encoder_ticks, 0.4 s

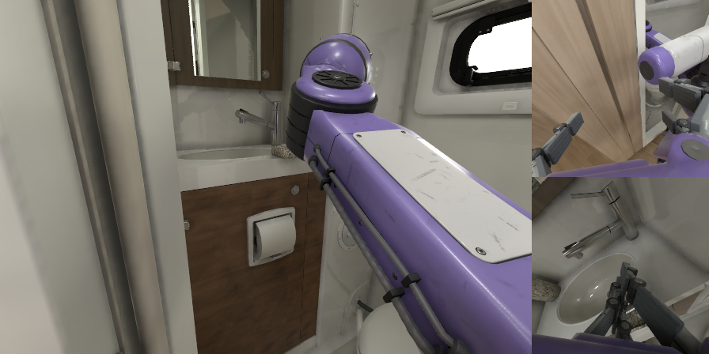R joints 155 38 88 46 121 79 -5, 876 -483 115, 82 3 -58, -41 -68 -61, 0. L joints 55 91 82 127 -43 97 29, 306 226 132, 55 -70 -45, -78 -62 0, 128. Torso joints 176. Camera 259 -45 129, 84 -47 -26, -48 -88 0
3811,2485,3048,2566,3420,2951,1993,0,2676,3081,2982,3495,1557,3152,2383,128,176

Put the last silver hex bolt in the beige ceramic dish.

3753,2413,2997,2677,3487,2927,1550,0,2676,3081,2981,3496,1557,3151,2383,128,176
